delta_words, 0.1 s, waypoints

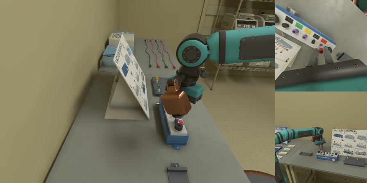R 167 356 463, 0 100 0, 72 0 -69, 20. Base. Camera 468, 3 52 86, 100 -6 0

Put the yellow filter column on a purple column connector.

R up 44 away 5 B499501500
